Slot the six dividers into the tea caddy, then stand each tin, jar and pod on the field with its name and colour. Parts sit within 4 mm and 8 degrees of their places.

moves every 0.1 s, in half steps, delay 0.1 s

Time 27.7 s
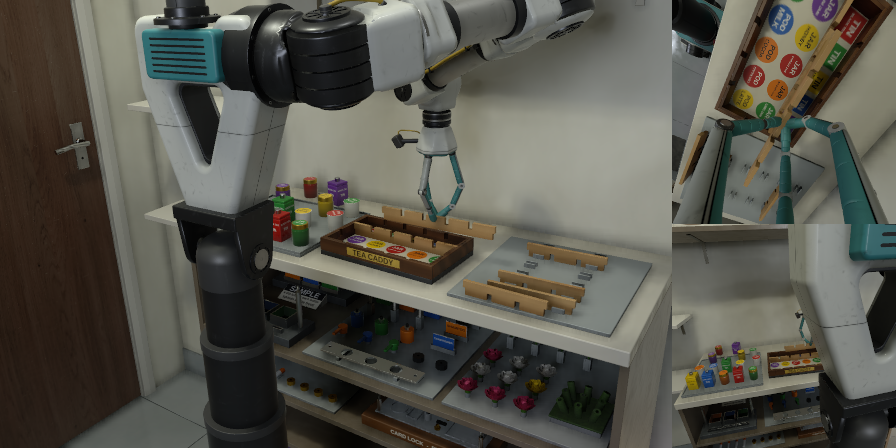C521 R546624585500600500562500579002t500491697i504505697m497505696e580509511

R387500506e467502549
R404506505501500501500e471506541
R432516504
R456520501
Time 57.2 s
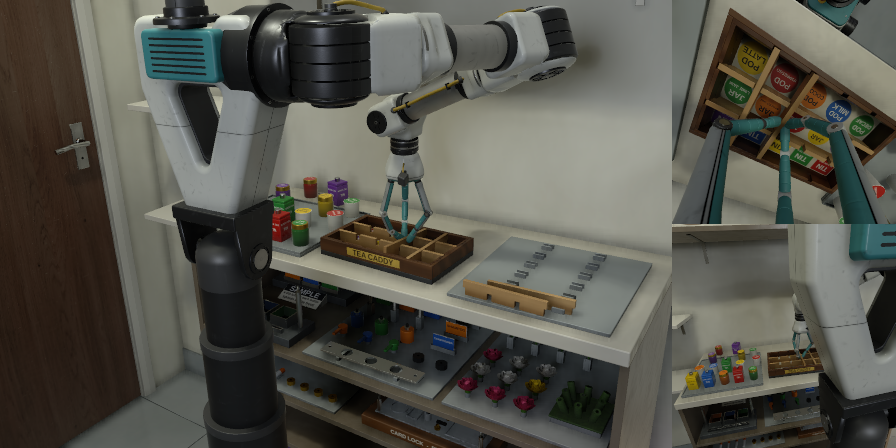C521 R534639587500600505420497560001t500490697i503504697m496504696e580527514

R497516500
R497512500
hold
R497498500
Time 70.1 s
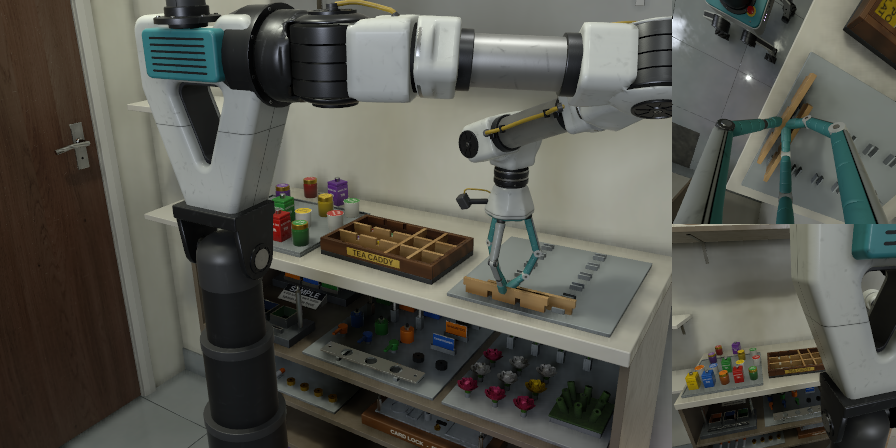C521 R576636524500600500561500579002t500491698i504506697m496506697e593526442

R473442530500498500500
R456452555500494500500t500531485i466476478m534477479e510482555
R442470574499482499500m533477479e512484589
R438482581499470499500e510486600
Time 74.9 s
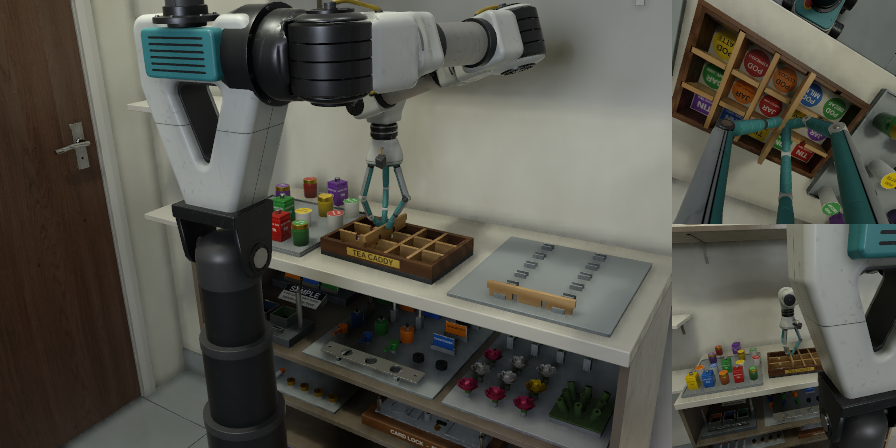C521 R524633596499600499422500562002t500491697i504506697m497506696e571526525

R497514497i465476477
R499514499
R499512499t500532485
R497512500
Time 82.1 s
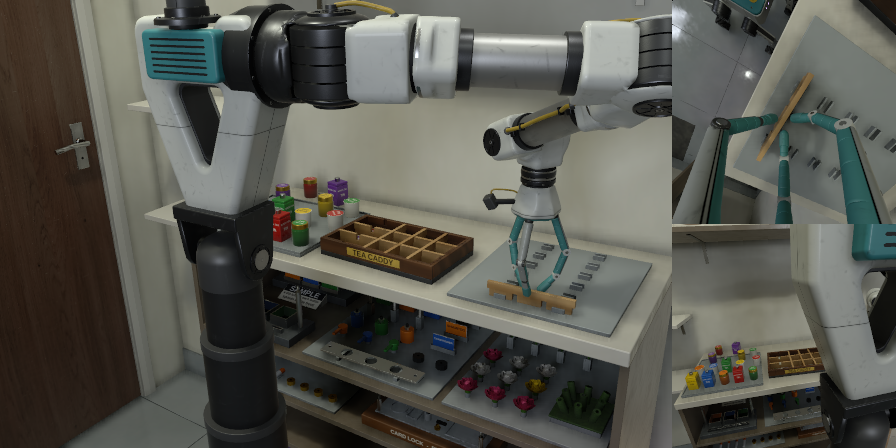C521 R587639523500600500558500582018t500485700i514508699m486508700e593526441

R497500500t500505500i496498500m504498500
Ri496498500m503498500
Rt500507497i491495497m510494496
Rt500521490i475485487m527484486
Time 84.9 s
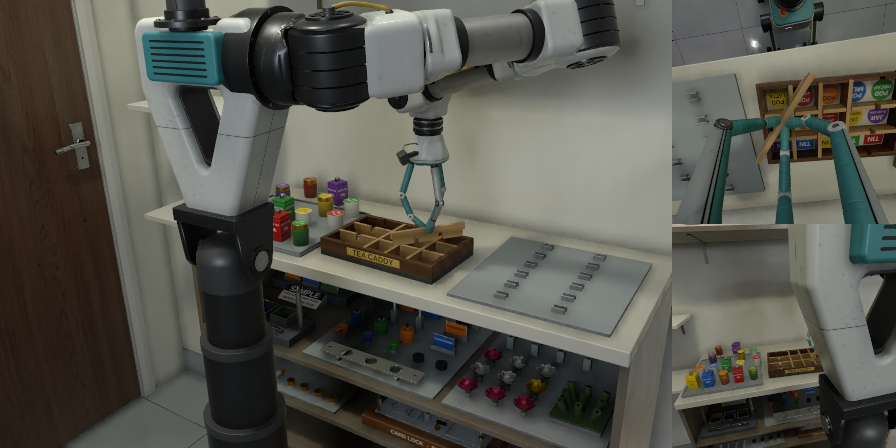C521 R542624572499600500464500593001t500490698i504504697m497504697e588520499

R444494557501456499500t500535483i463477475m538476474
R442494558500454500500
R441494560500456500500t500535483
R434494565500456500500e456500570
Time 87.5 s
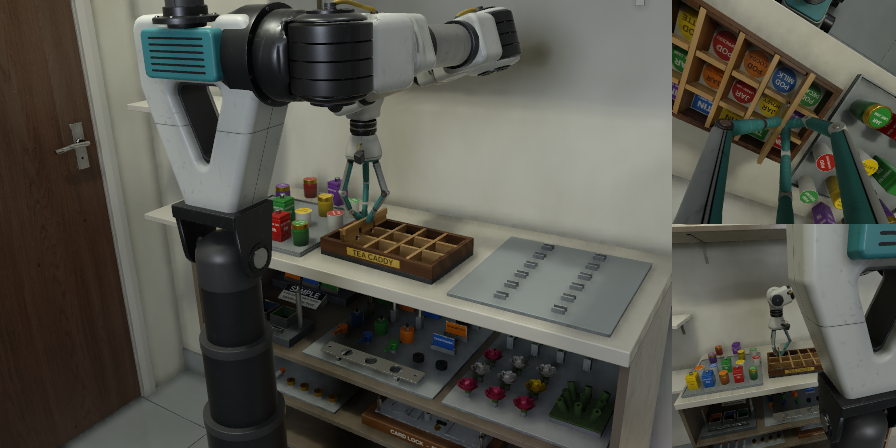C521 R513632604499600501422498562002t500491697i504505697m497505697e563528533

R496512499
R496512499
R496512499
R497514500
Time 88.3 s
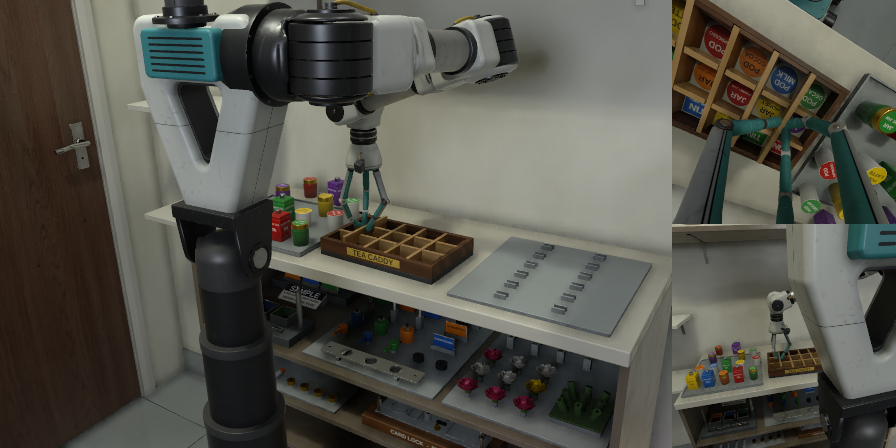C521 R513637604499600501422498562002t500491697i504505697m497505697e563531533

R497514497
R497516497t500535483i462475474m539474473
R497514497
hold
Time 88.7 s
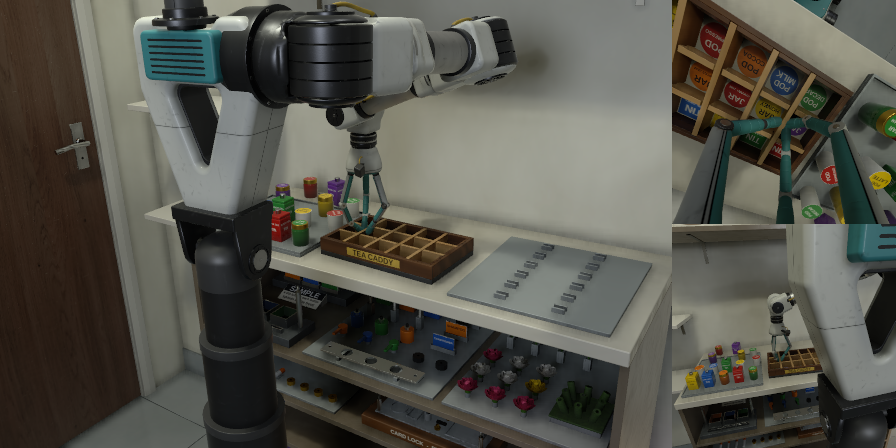C521 R513639604499600501422498562002t500491697i504505697m497505697e562531534

hold
R497500500
R497498500t500527488i470480482m530480481
Rt500509497i489493495m511493495
Rt500499500i500501500m499500500
Rt500499500i501501500m499500500
Rt500499500i501500500m499500500
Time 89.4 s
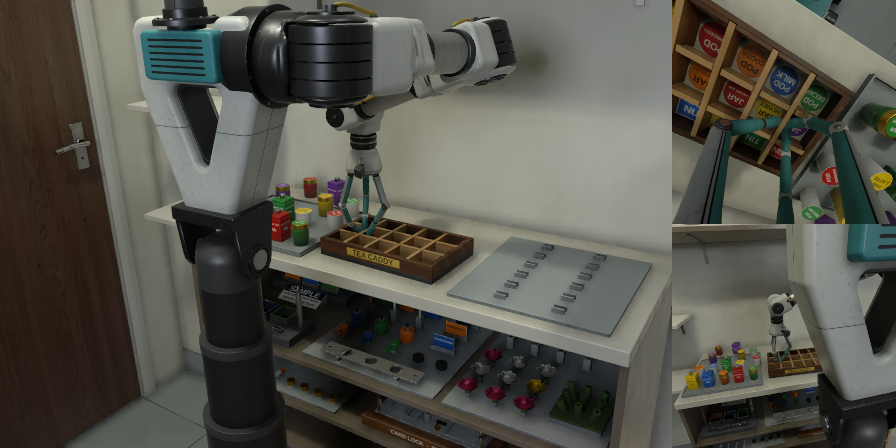C521 R513639604499600501422498562007t500488697i506507697m495507698e562531534

Rt500499500i501500500m499500500
hold
Rt500499499
Rm500500499
Ri500500499
Rt500501500
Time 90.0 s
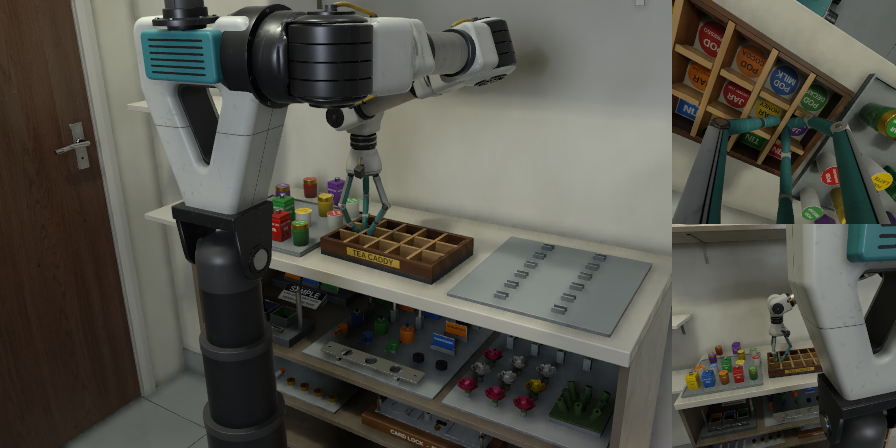C521 R513639604499600501422498562009t500487697i506507697m494507697e562531534

Rt500500501i505501501m495501501
hold
hold
R496486502t500499501i502500501m497501501
R493474502t500498501i503500501m497500501
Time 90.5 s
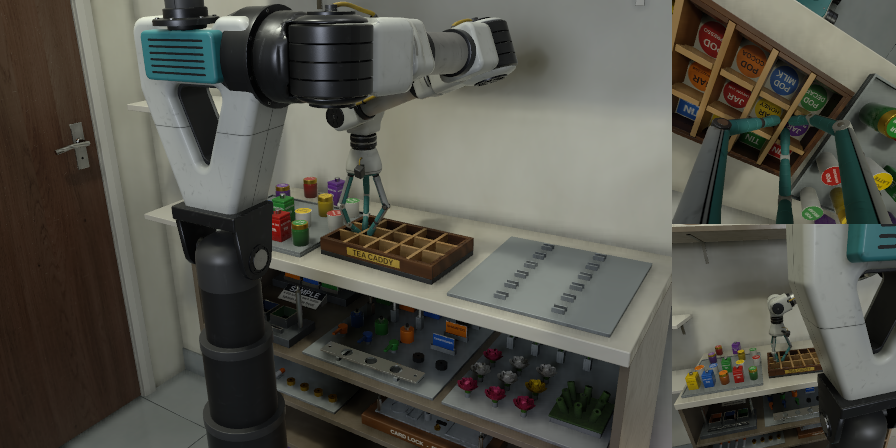C521 R513639604499600501422498562014t500487698i511508698m489508698e562531534

R486456504t500497501m497500501
R475444504t500495501i505502501m495501501
R448442513500504500500t500490501i509505501m491505501
R418448520499510499500t500486501i513507501m487507501e454474537
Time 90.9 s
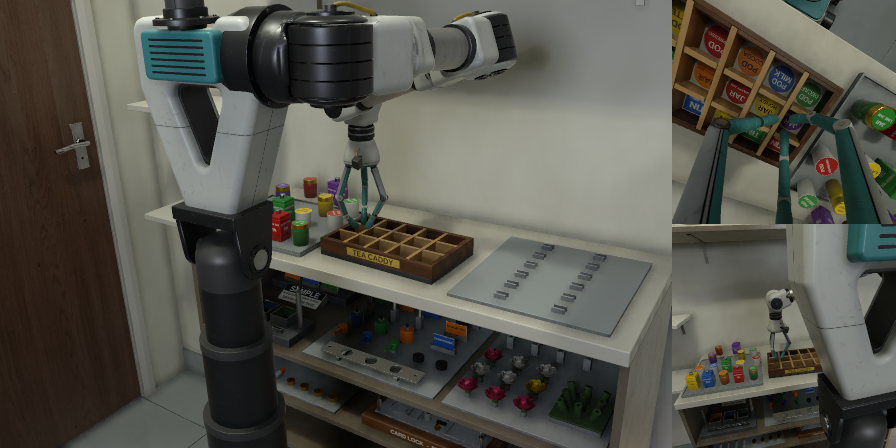C521 R510632605499600501422498562023t500482699i515509699m485509699e561527535

R394458526499522499500t500485500i513507500m487508500e435484549
R380464529499532499500i509505500e419488554
R377470530499540499500e414496554
R378470528499542499500e408496552
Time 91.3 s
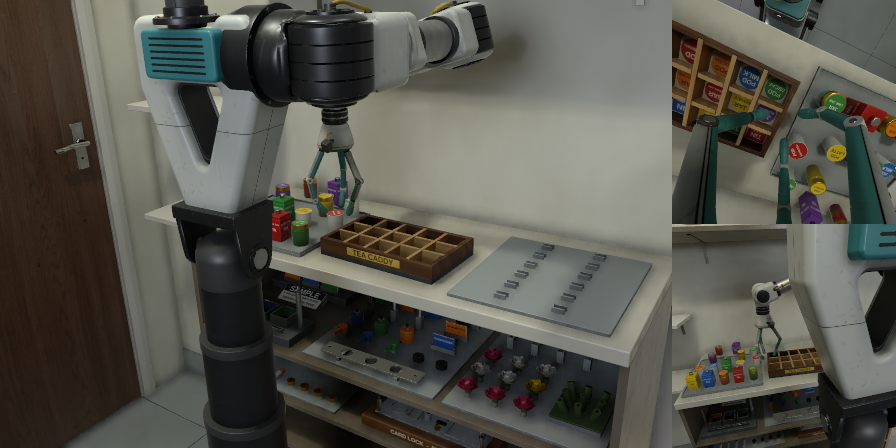C521 R492624610499600500432499573056t500465699i529517700m471517699e548524544

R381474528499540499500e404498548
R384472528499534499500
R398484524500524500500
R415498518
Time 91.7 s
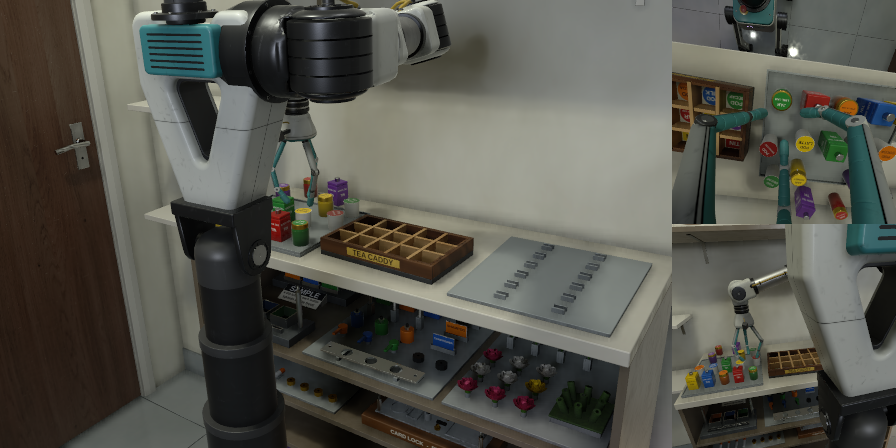C521 R471620615500600499450501587057t500465699i530517700m470518699e531524552

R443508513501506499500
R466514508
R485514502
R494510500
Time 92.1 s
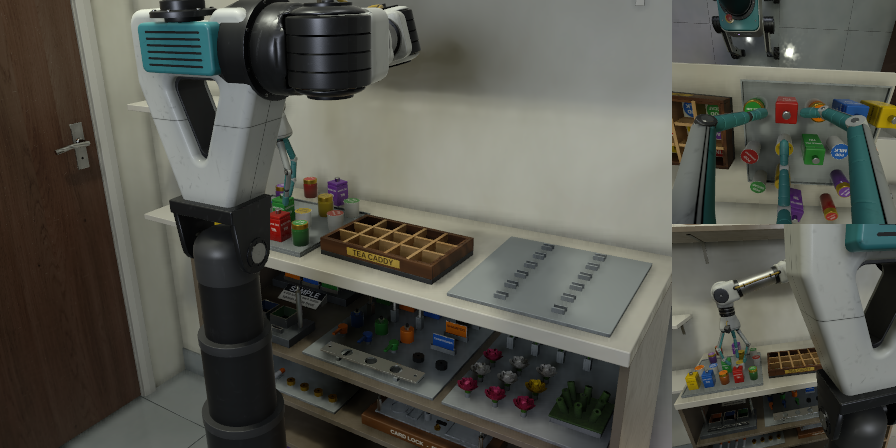C521 R462622618501600499454501589057t500465699i530517700m470518699e523526554

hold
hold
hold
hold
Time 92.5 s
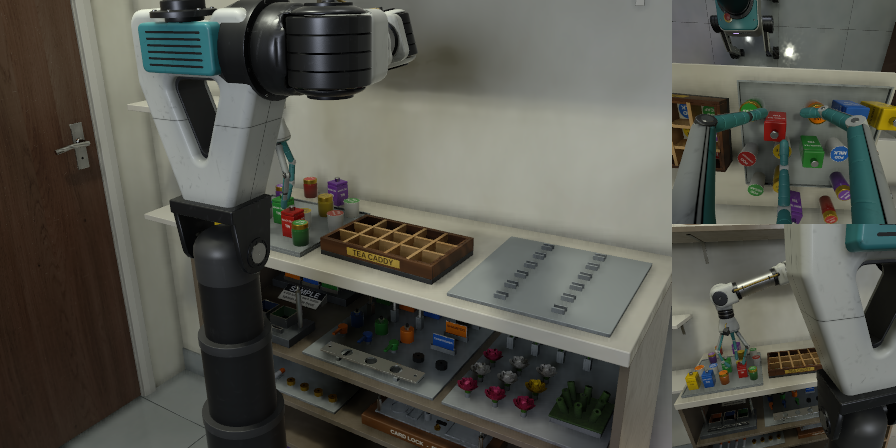C521 R461623618501600499454501589057t500465699i530517700m470518699e523527554

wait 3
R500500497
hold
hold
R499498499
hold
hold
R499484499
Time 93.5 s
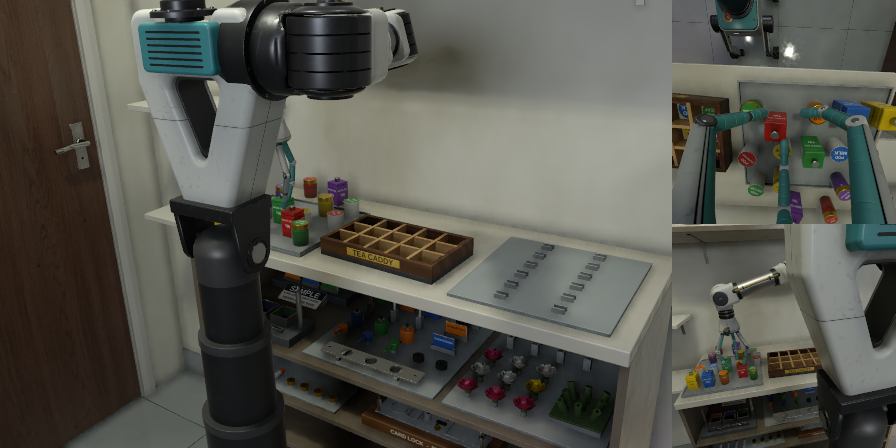C521 R462623618501600499454501589057t500465699i530517700m470518699e523527554

R500472500500498500500
R507464504500492500500
R516466506500484500500
R519476509500472500500
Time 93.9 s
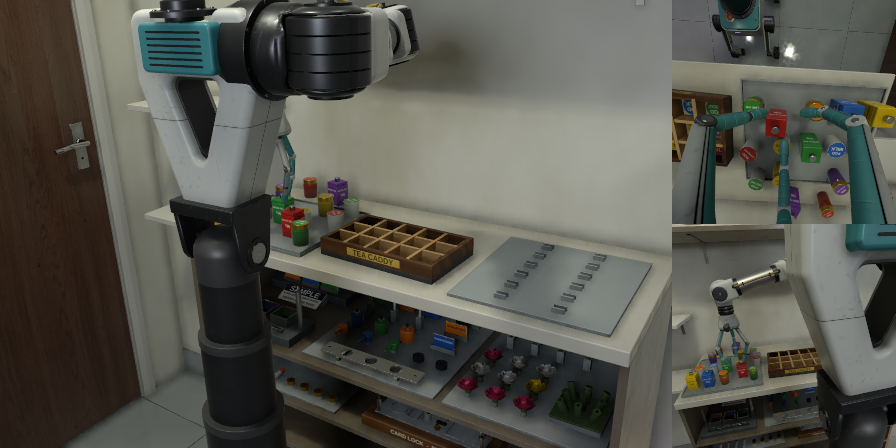C521 R463618618501600499450501587057t500465699i530517700m470518699e525524554

R518488510501464501500
R516498509501458501500
R515504508501456501500
R517510508500460500500
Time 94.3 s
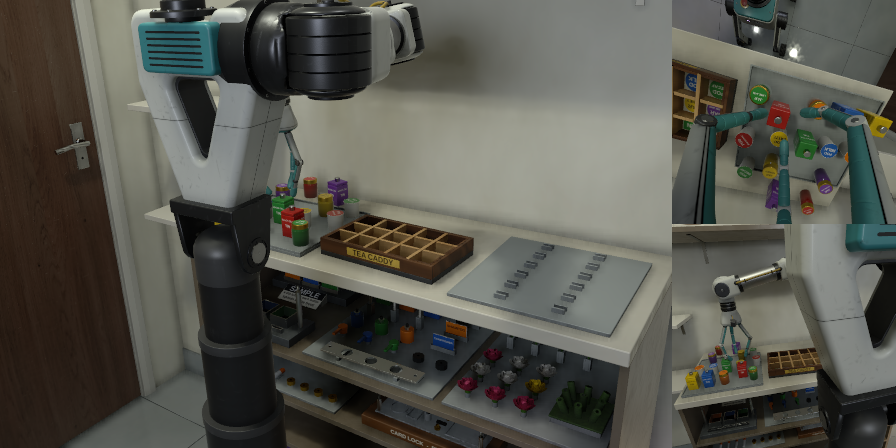C521 R466617620500600500431500572057t500465699i530517700m470518699e527525553

R516516509500466500500
R513522506500478500500
R507524504500488500500
R504518501
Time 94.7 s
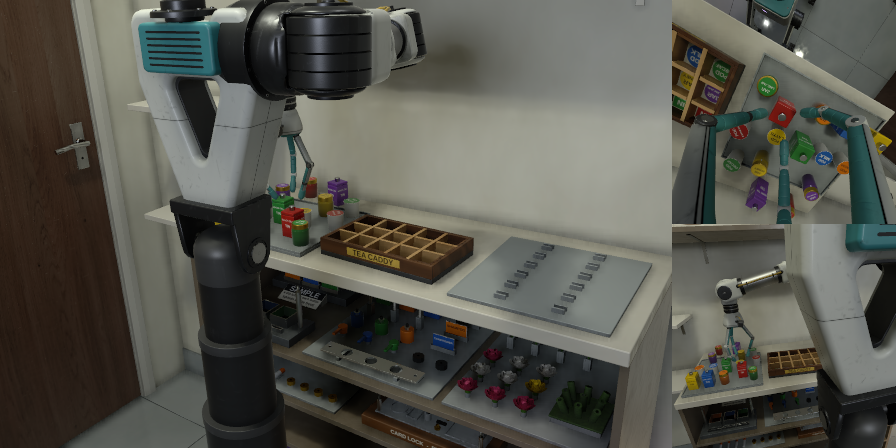C521 R469621622500600500420500560057t500465699i530517700m470518699e527527553

R500512500
hold
hold
hold
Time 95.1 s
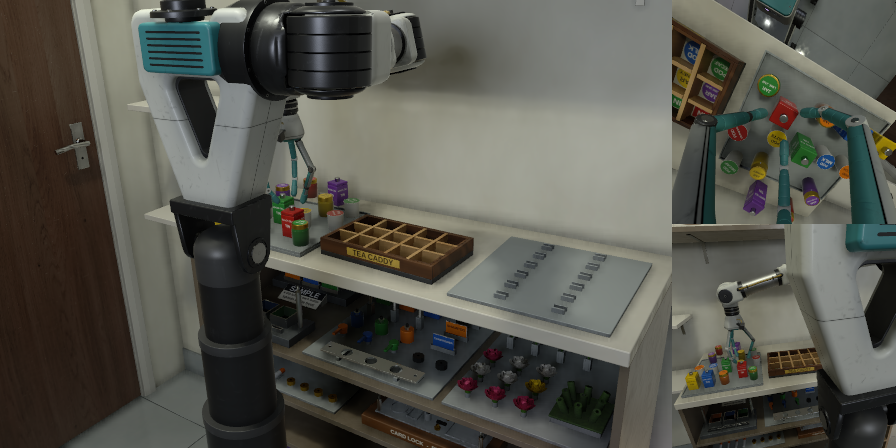C521 R469622622500600500420500560057t500465699i530517700m470518699e527528553

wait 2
R500508497
R498520496
R498532496
R499536499
R499534499
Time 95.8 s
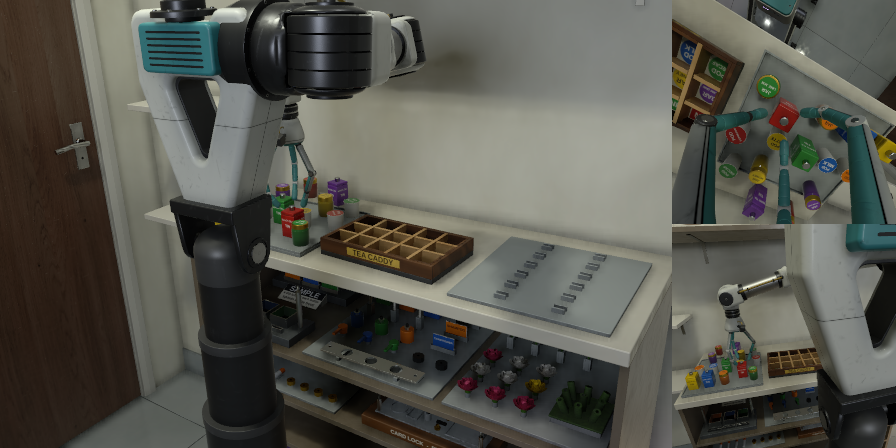C521 R469626622500600500420500560057t500465699i530517700m470518699e527531553

R499526499t500502500i497498500m502498500
R499514499t500508500i492496500m507496500
R499506499t500502500i498499500m501499500
Rt500505499i493496498m507496499
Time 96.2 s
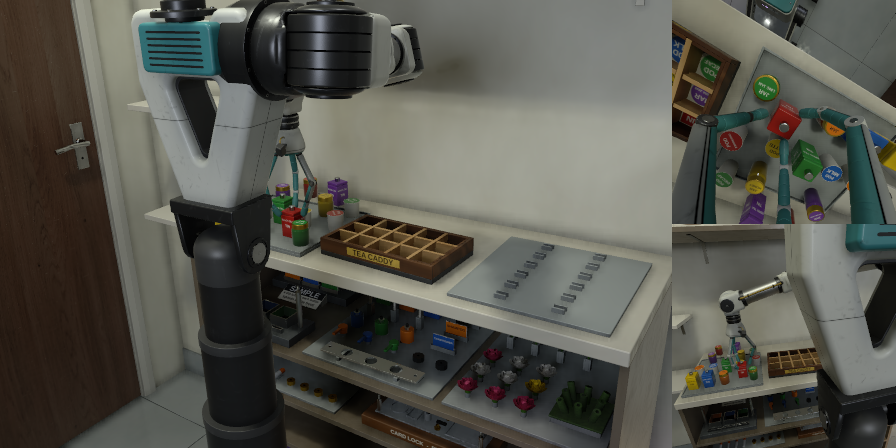C521 R469631622500600500420500560048t500470699i526515700m473515700e526534553

Rt500506498i490494497m510494497
Rm511494497
Rt500506499i489495497m511495497
Rm511496498
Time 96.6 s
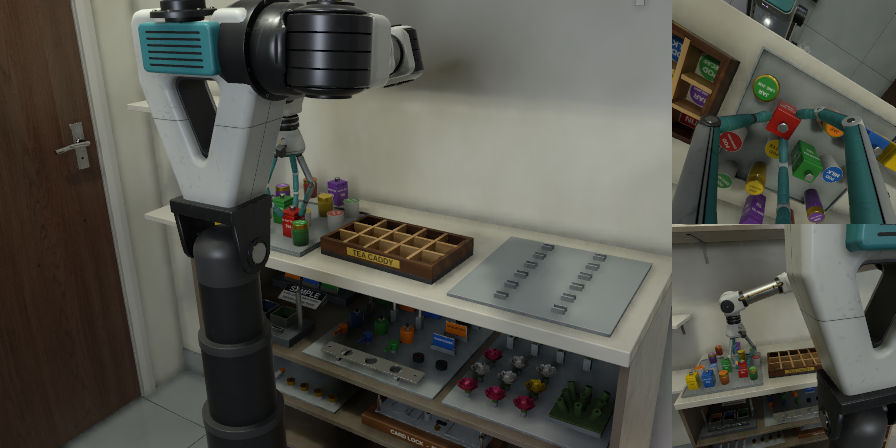C521 R469631622500600500420500560043t500473698i525513699m475513699e526534553

R497496497
R497484497i489496498
R499466499
R499440499
R501422499
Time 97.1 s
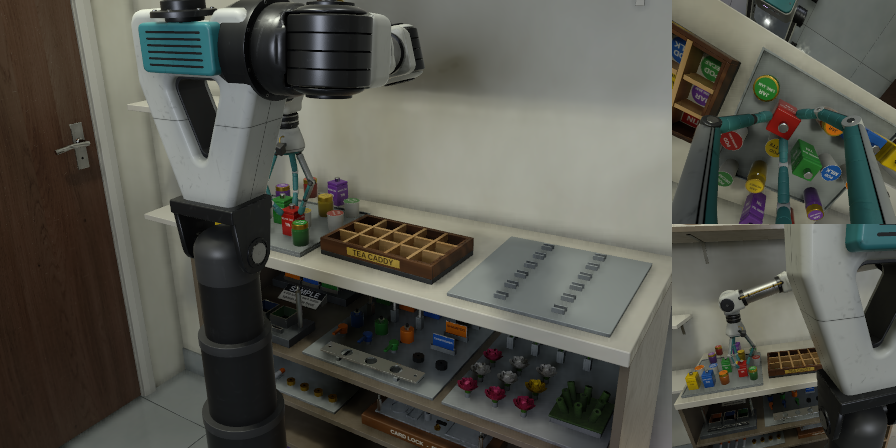C521 R469628621500600500420500560043t500474698i525513699m475514699e527531553

R507418498
R521430497
R552452496499502499500
R588474495
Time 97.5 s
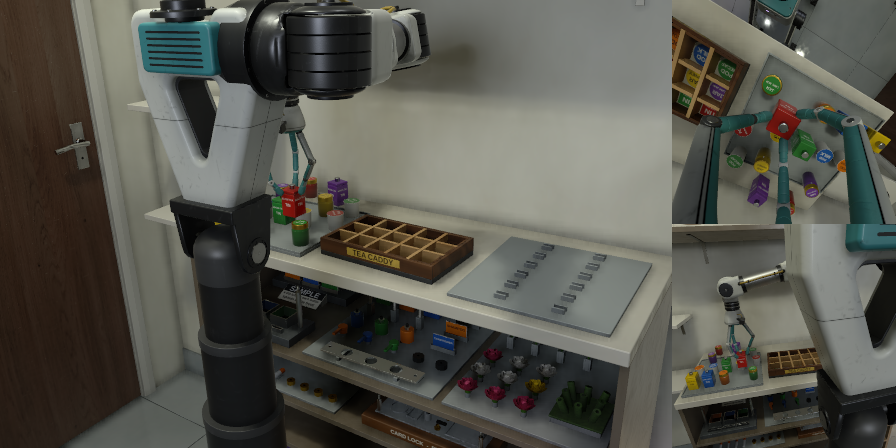C521 R472615621500600500420500560043t500474698i525513699m475514699e532525552

R613494494500502500500
R627506493500502500500t500504499i488496497e581500463
R631512491e578500460
R628514491500502500500e571502459
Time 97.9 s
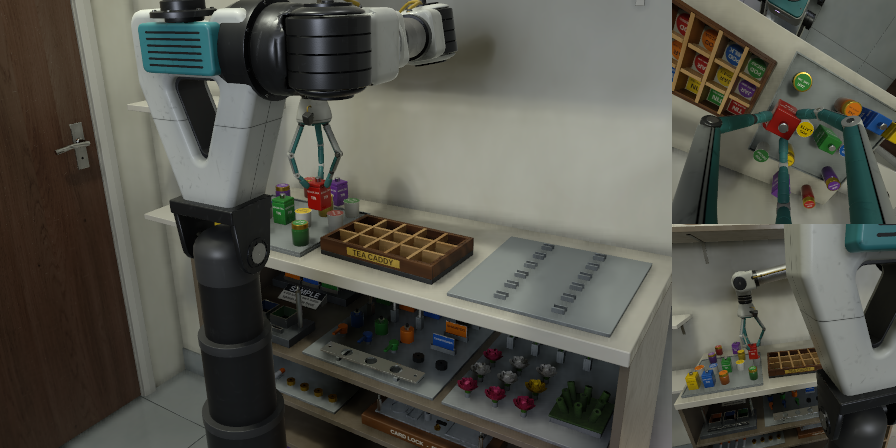C521 R492614620500600500421500561043t500474698i525513699m475514699e546525545

R616514493
R596520495
R566524495
R540520498
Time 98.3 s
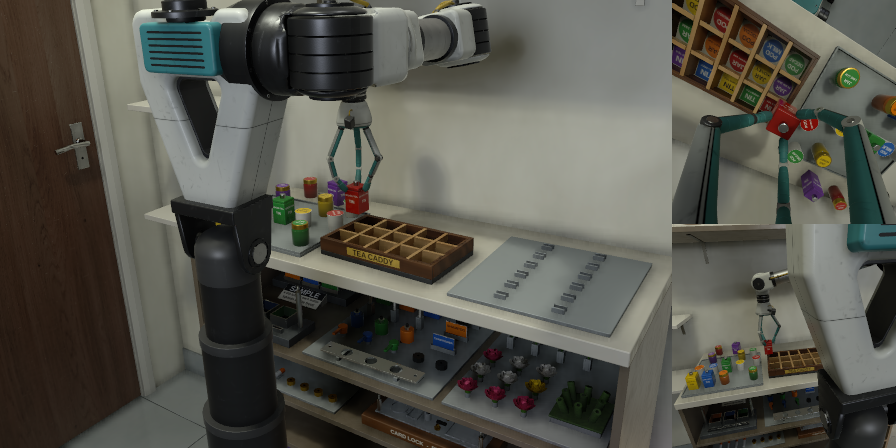C521 R512617619500600500421500562043t500474698i525513699m474514699e555526539

R517514499
R506508500
R500504500
Ri488497497m512496497
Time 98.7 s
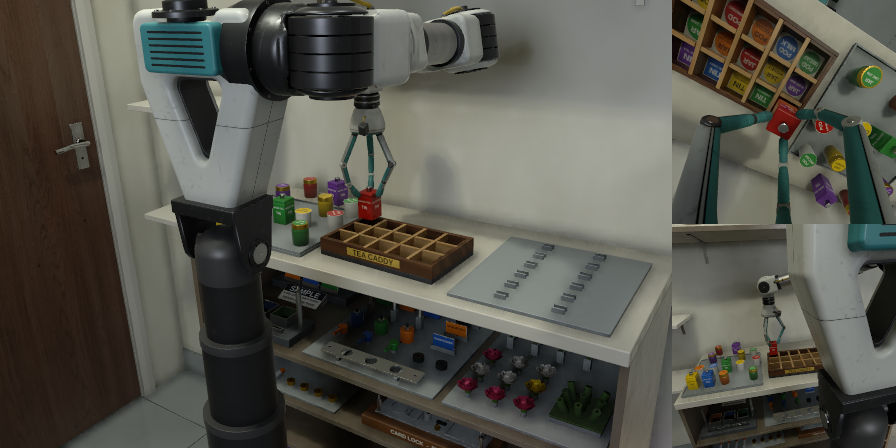C521 R516620619500600500421500562043t500474698i525513699m474514699e556527538

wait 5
R496498499
hold
hold
R496508499i488496497m513497497
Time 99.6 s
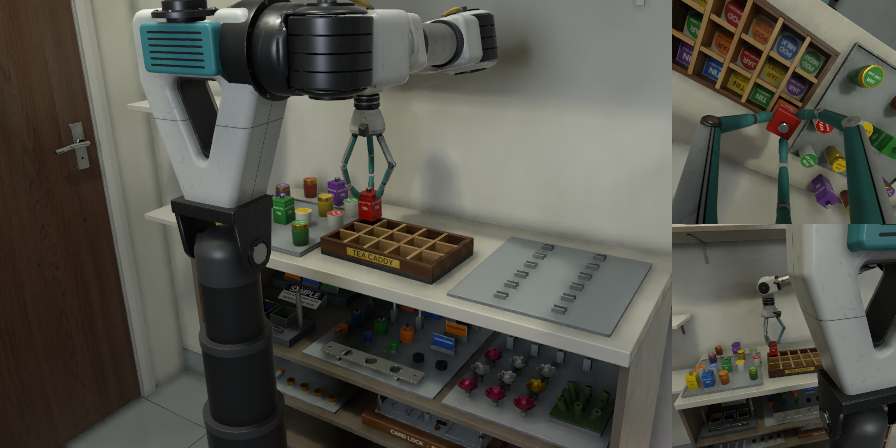C521 R516621619500600500421500562043t500474698i525513699m474514699e556527538

R494518500
R494530500
R496534499m512497497
R496534499
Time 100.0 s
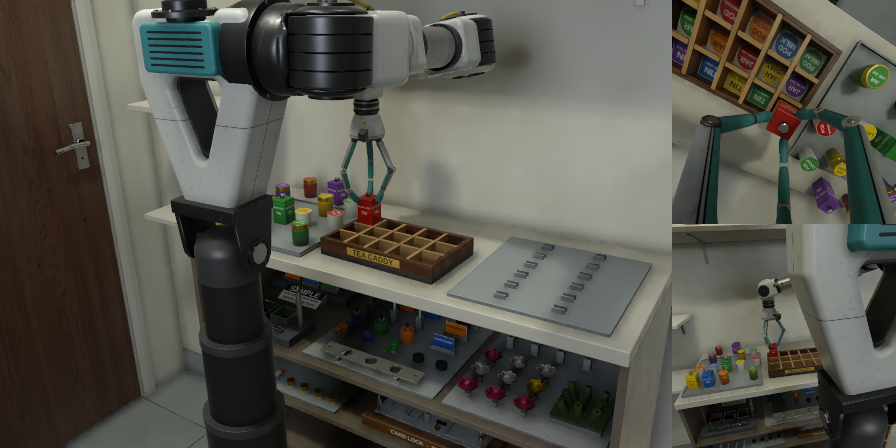C521 R516625619500600500421500562043t500474698i525513699m475514699e555530539

R497528500
R496520499
R499512499
R499506499
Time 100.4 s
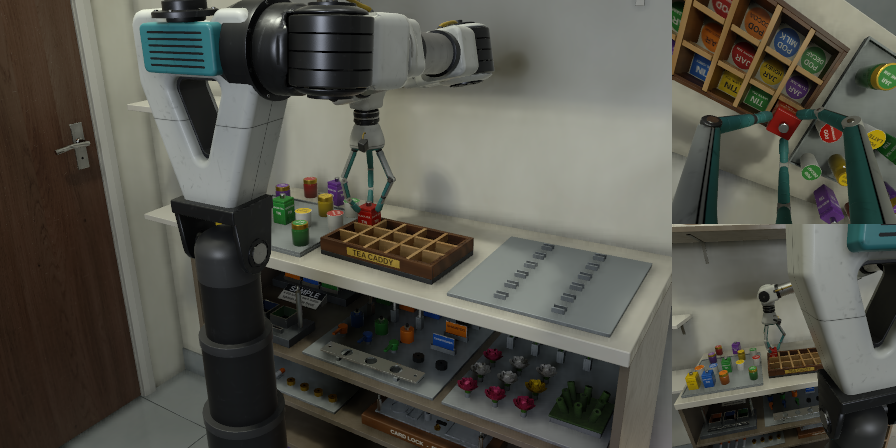C521 R516630619500600500421500562043t500474698i525513699m475514699e554533539

Ri488497497
Rt500503500
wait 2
Rt500502500i494498499m506498499
Rt500500499i500500501m500500501
Rt500499500i501500500m499501500
Rt500498500i501501500m499501500
Rt500497500i501501499m498501499
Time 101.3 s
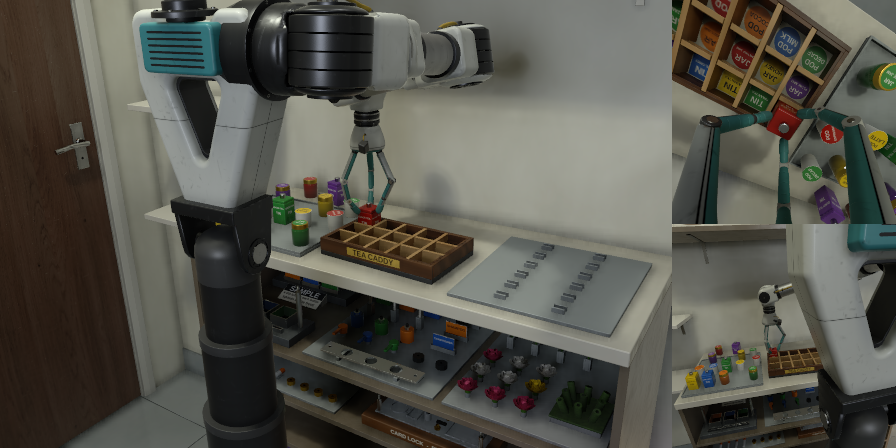C521 R516630619500600500421500562046t500473698i527514700m473515700e554533539

R496498499t500497500i502502500m498501500
hold
Rt500498500
R497490500t500498501
R497478500t500498501i500501500
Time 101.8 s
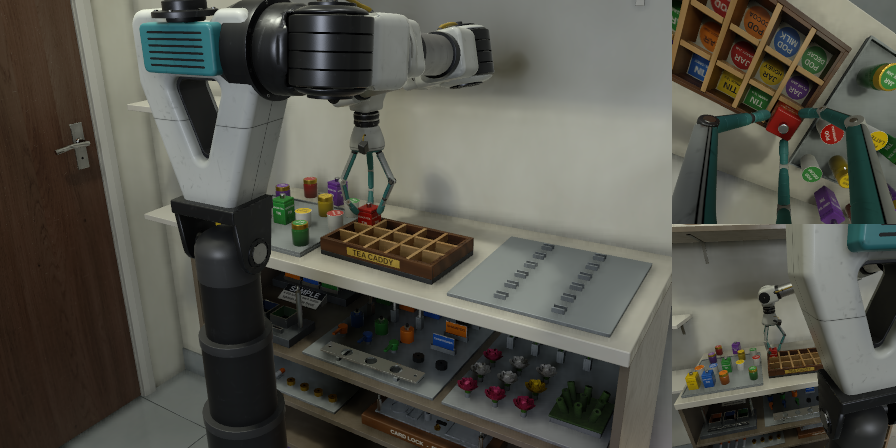C521 R516630619500600500421500562051t500469698i529516699m471516699e554533539

R497462497
R498448490t500499500
R497444470t500498500i502501500m498501500
R494450441499496499500
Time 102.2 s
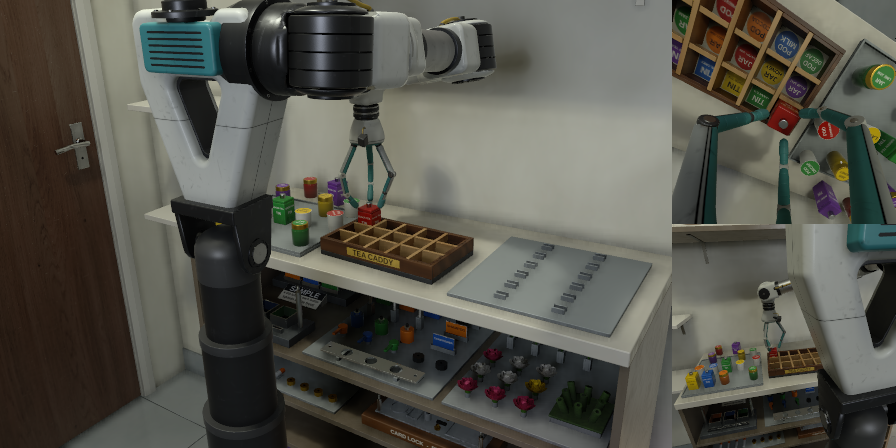C521 R516624619500600500421500562053t500467699i528516699m471516699e557529537

R494462414499492499500e558472453
R493474394500488500500t500499500e562474448
R494482396499486501500
R493488408499486501500
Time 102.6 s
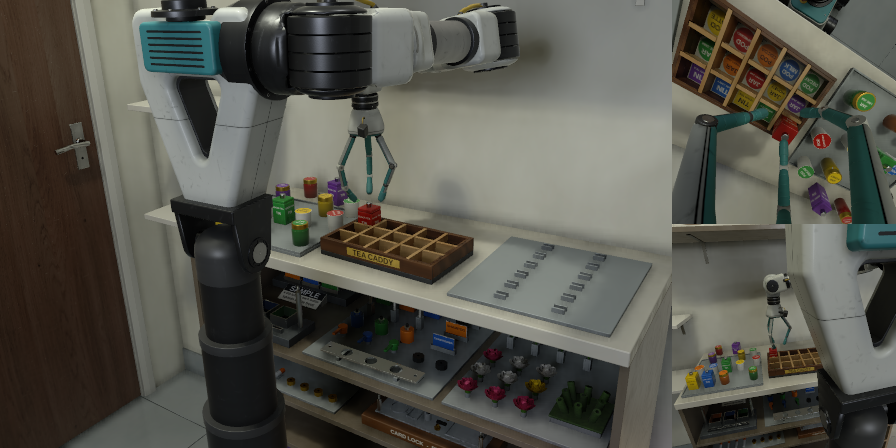C521 R515617604501600501418500557057t500465699i530517699m470517699e568525528

R495488431
R494494452497494500500
R494496471
R495498482
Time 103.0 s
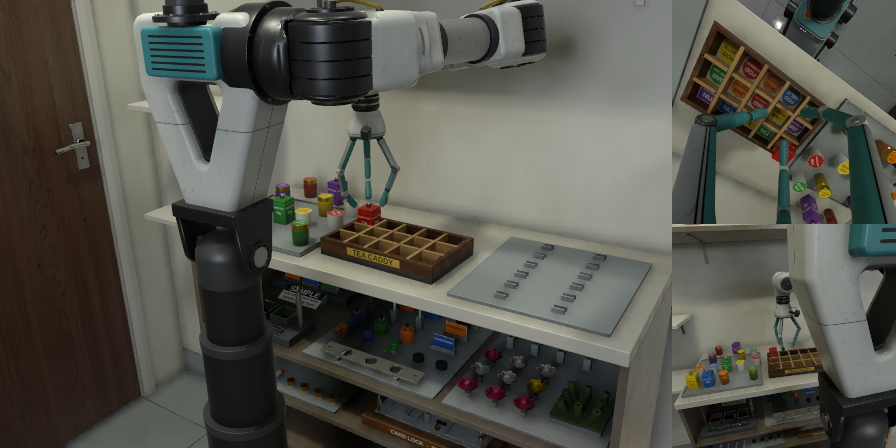C521 R515616591500600500415500553057t500465699i530517699m470517699e573524523

hold
hold
hold
hold
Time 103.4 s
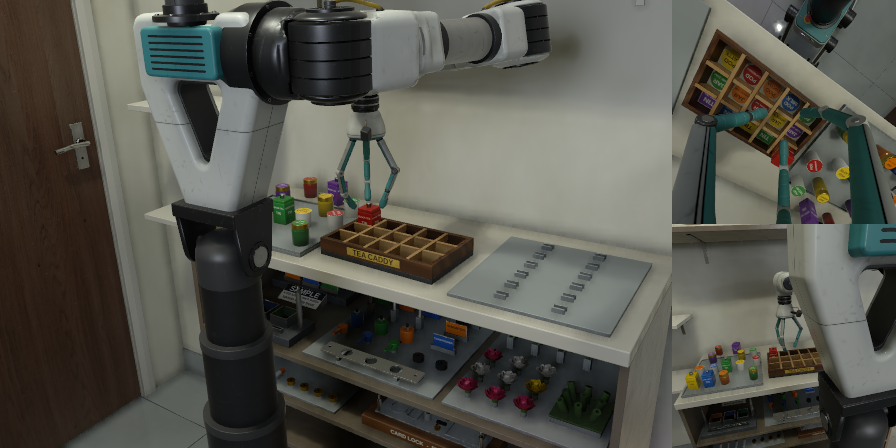C521 R514616590500600500415500553057t500465699i530517699m470517699e573523523

B501503500
B503510500
B505521500
B508533500
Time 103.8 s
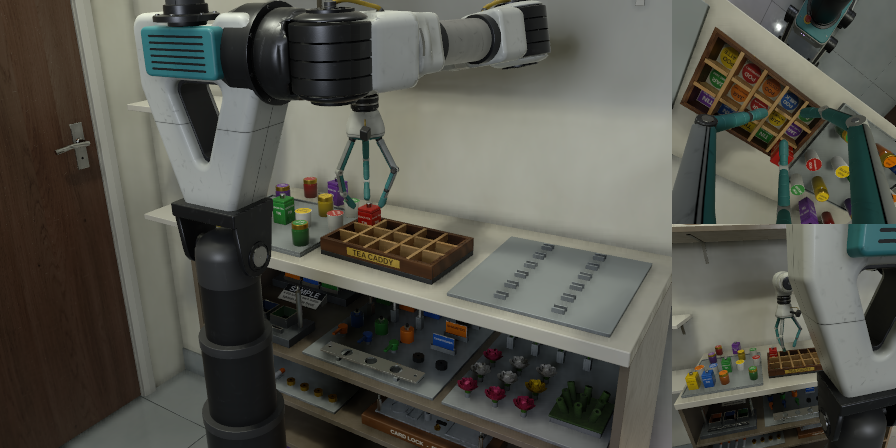C521 R511616594499600500415499553057t500465699i530517699m470517699e570524527

B511544500
R486498506 B513552500
B514557500
B516560500
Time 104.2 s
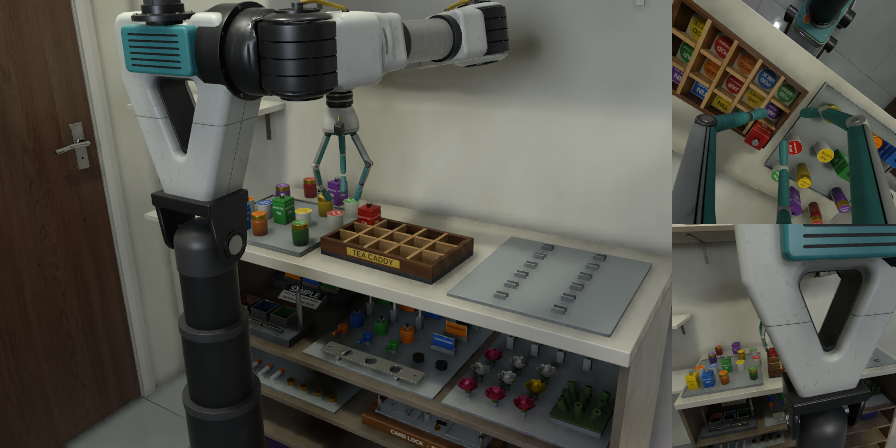C521 R495616610500600499415500552057t500465699i530517699m470517699e553524544

B516561500
B516561501
B515559501
B514554500
